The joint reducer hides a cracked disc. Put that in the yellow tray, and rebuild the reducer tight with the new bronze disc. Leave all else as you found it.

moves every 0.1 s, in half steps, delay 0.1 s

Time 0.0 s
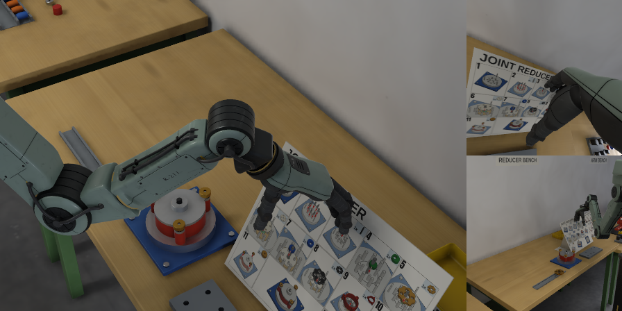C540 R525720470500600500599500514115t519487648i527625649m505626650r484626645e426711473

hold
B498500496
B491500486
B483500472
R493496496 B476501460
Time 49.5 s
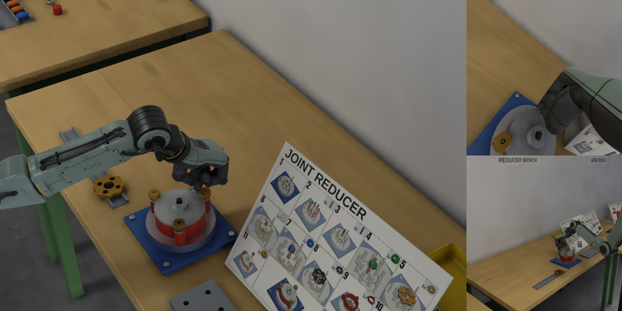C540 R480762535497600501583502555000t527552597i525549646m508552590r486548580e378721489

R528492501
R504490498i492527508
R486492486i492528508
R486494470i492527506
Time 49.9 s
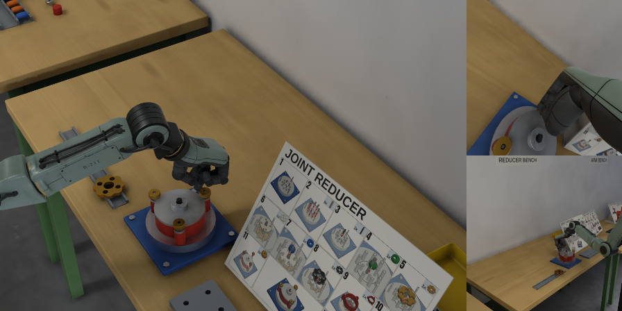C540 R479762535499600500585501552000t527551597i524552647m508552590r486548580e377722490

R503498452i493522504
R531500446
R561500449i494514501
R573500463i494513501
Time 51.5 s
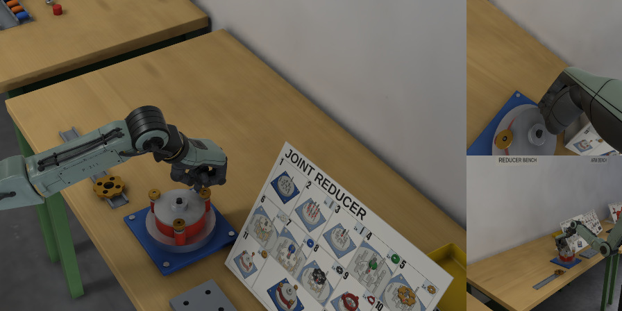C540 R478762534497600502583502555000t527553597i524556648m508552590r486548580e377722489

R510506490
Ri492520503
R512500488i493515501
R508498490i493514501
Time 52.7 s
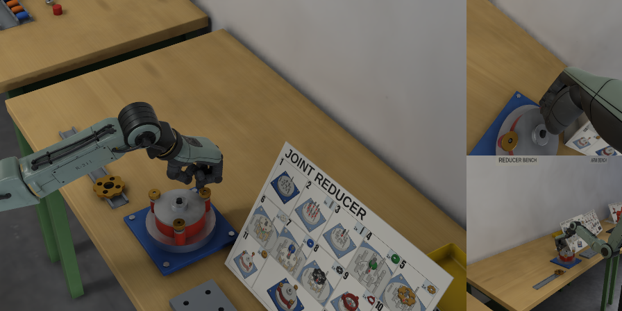C540 R477762535500600500585500552000t527553596i522565651m508552590r486548580e373723490

R502500498
hold
hold
hold
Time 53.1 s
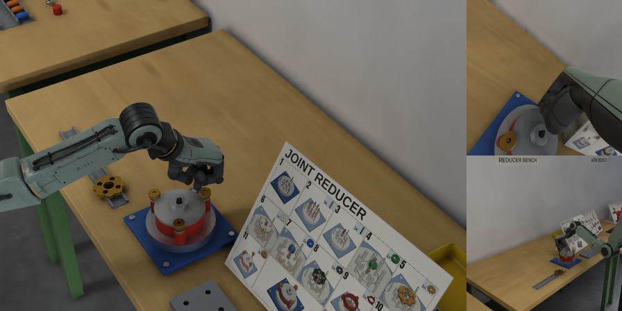C540 R477762535500600500585500552000t527553596i523558649m508552590r486548580e374723490

Ri500499500
R502500496
R503498472
R507498450
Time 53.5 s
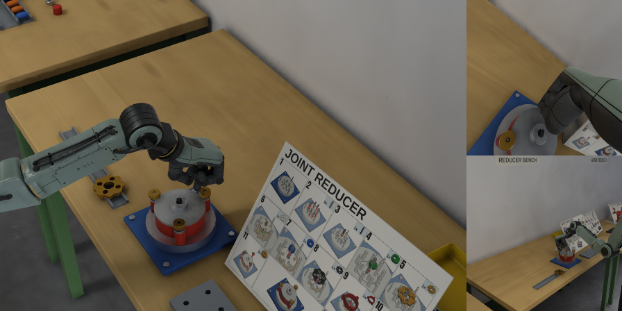C540 R477761534500600500585500553000t527553596i523558649m508552590r486548580e374723490

R531500447
R557500449i499497499
R557500450496506498500i498497499
R548498445i498501500
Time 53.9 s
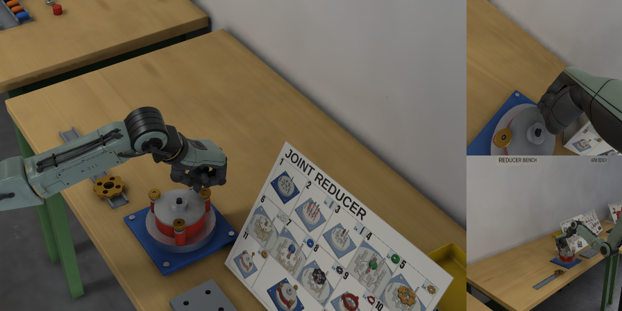C540 R479762534498600502583501556000t527553596i525553648m508552590r486548580e376722489

R544496441i497504501
R508504488502500502500 B500500500
Ri496507502
Ri497507503
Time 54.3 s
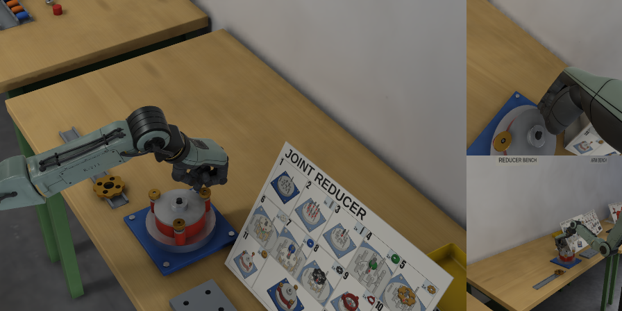C540 R479762534496600503583501556000t527553596i524553647m508552590r486548580e377722489

Ri497507503
Ri497508503
R510502484498502498500
R510500486i497508502
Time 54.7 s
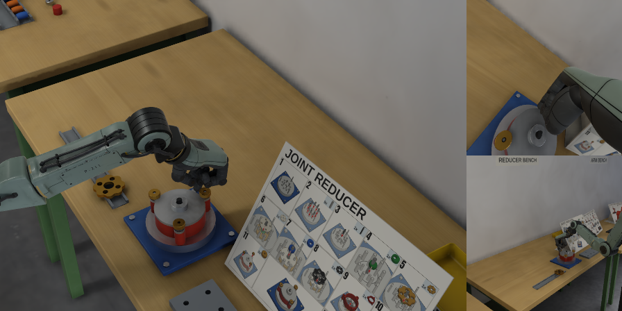C540 R478762534496600503583501556000t527552597i524554648m508552590r486548580e377722489

R508500488i497509502
R508500492i496509502
R508500492i497508502
R506500492i497509502
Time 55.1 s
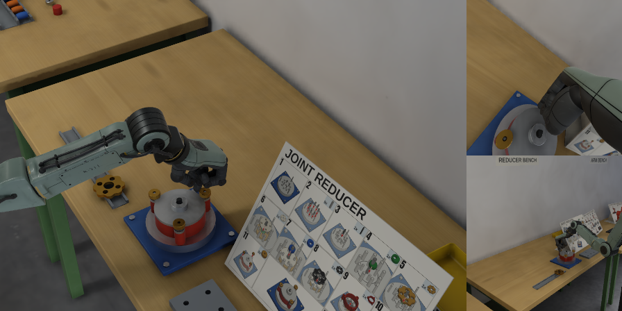C540 R478762534496600503583501556000t527552597i524555648m508552590r486548580e377722489

R506500494
R504500496i496509502
Ri496510502
R502500498
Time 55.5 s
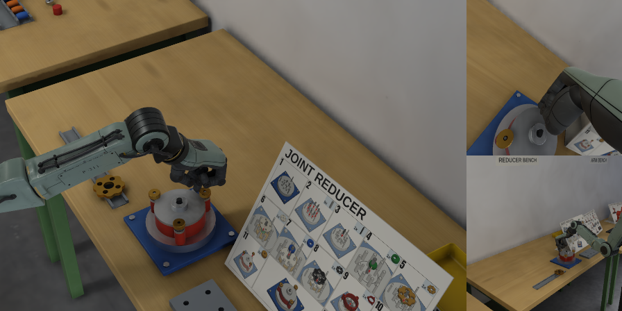C540 R478762534497600503583501555000t527552597i523556648m508552590r486548580e376722489

R500498500498502498500i496510503
R498494504496506494500
R498480504494506494500
R500464502496504496500i497507501
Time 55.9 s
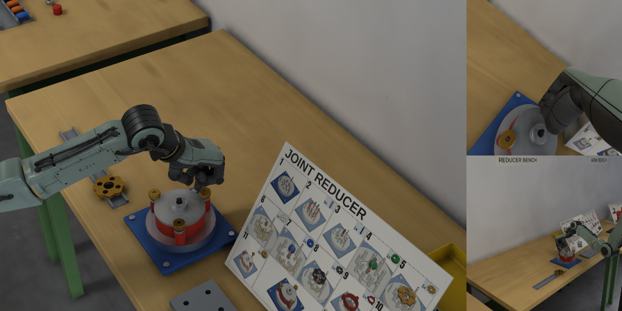C540 R477761534498600502584500554000t527553596i523560650m508552590r486548580e374723490

R504460496i497506501
R508470486i500497499
R521482471i501494499
R535494455
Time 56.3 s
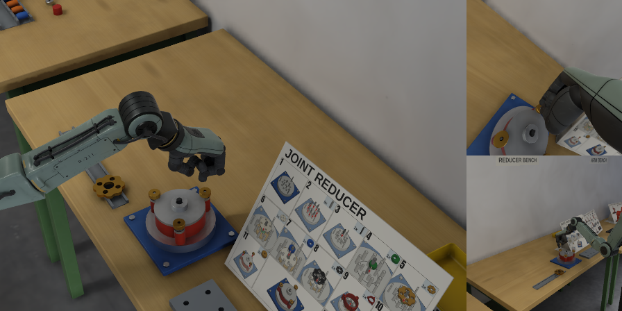C540 R479754532501600500585500552000t527553596i522566651m508552590r486548580e376722490

R535502453i501495499
R525504465i501495499
R513500480
R504498494
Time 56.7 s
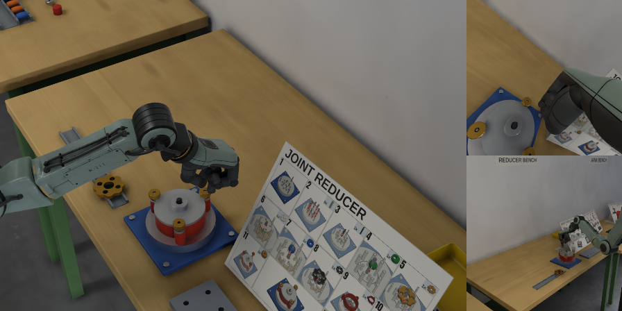C540 R485754523500600500585500552000t527553596i523558649m508552590r486548580e380720488

hold
hold
hold
hold
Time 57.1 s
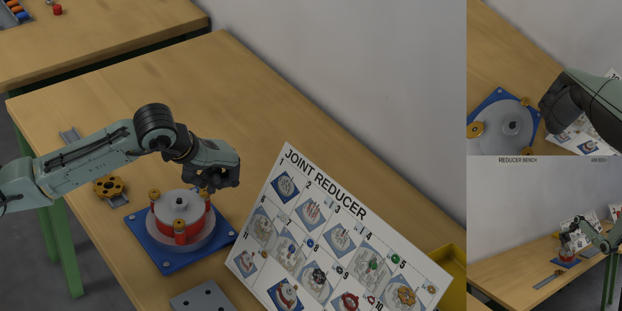C540 R485754523500600500585500552000t527553596i523557649m508552590r486548580e381720487

hold
R498508500
R498516500
R498524500
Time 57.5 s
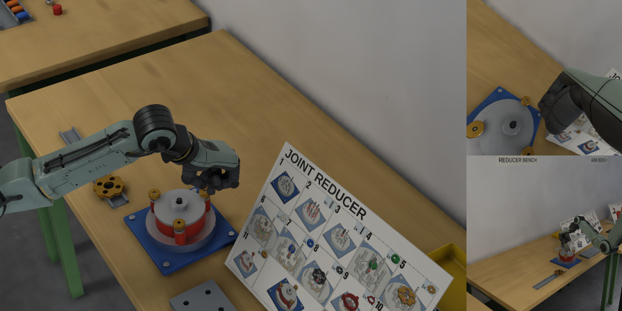C540 R485755523500600500585500552000t527553596i523557649m508552590r486548580e381720487

R498524502
R500522502
R502518502
R508512516
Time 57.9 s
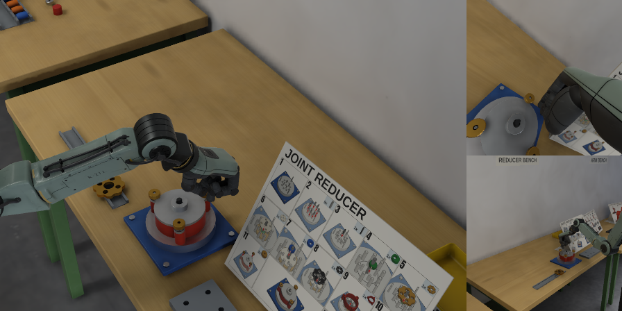C540 R485760524500600500585500552000t527553597i523557649m508552590r486548580e379721487

R513506534
R507502546
R493500550
R473500539
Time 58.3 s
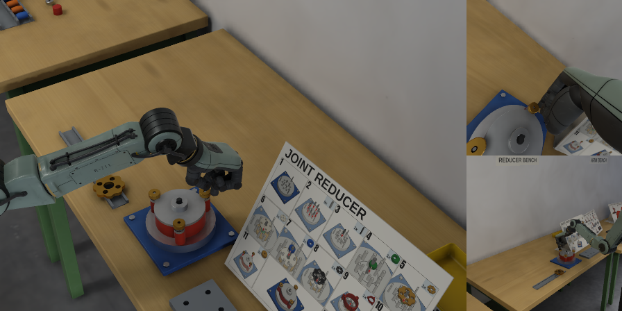C540 R487761531500600500585500552000t527553597i523558649m508552590r486548580e381719490

R455500521
R454500491
R463500467
R487500454
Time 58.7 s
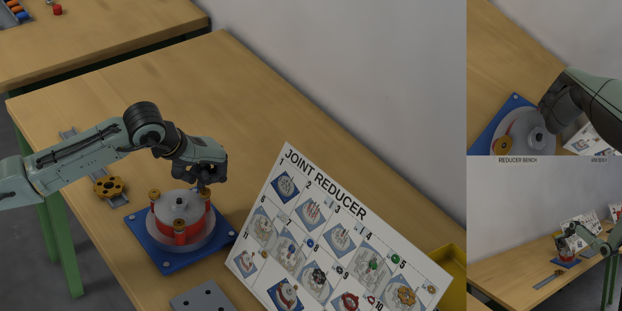C540 R478761534501600500585499552000t527553597i523559649m508552590r486548580e375722490

R514502448i499498499
R539500465i499501500
R548500487
R532498501i499502501
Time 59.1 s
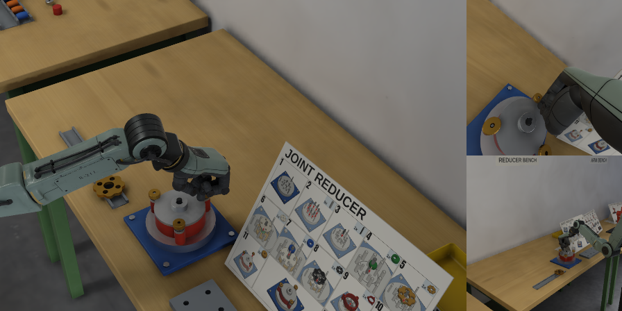C540 R482761526500600500585500552000t527552597i524555648m508552590r486548580e375723488

R510500502i499502501
hold
Ri500501500
hold
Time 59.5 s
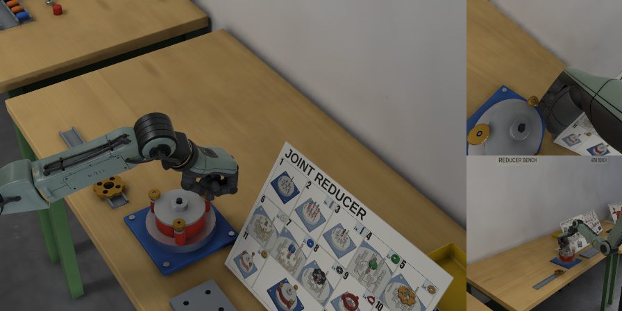C540 R484761526500600500585500552000t527552597i523557649m508552590r486548580e379721488

hold
hold
R500500500
R500500500
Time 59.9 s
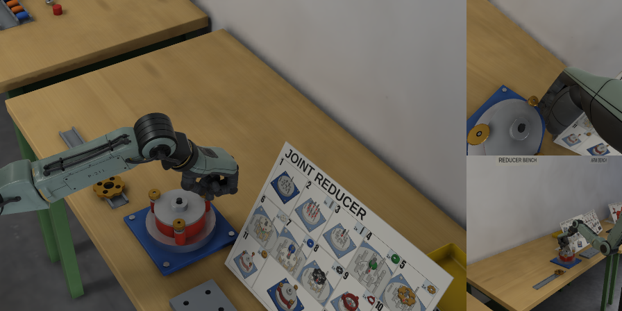C540 R485761526500600500585500552000t527552597i523556648m508552590r486548580e379721488

hold
hold
R511504522
R515506544
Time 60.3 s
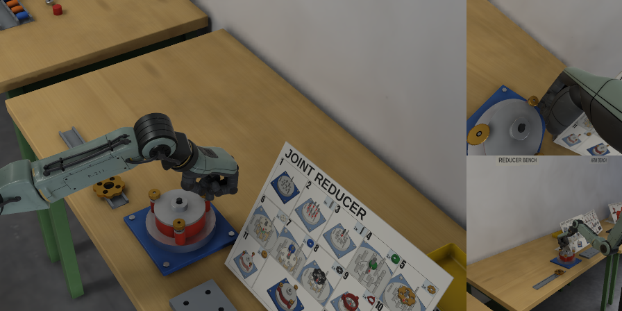C540 R485762527500600500585500552000t527552597i524556648m508552590r486548580e379721488

R493502550
R465502539i499503501
R450500511
R451498479
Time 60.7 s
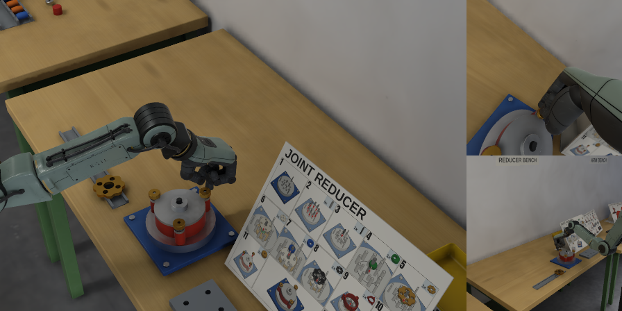C540 R482762536500600500585500552000t527552597i523559650m508552590r486548580e379720491

R475500457i500497499
R506502446i501495499
R536504447i500494498
R560502454i499493498
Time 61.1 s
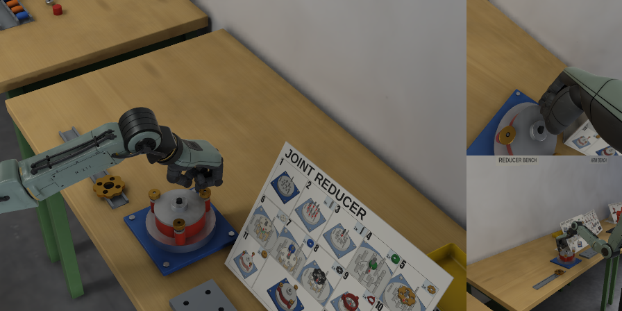C540 R477762533500600502584499554000t527553596i524564651m508552590r486548580e373723489

R565502472i498495498
R560498488i499496498
R536494495i498502501
R506488498
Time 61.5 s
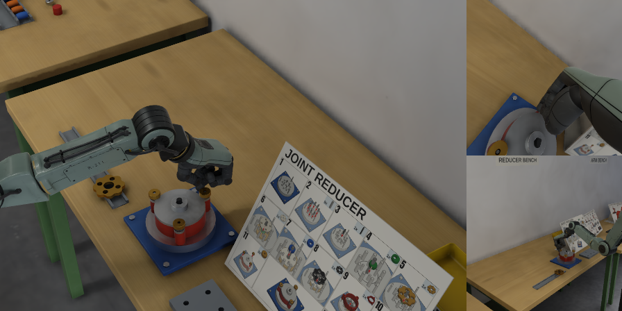C540 R482764536498600501584501554000t527552597i526544643m508552590r486548580e379720491

R480486485i497510505
R469490471i498509504
R485494456i497508503
R507498444i498503501
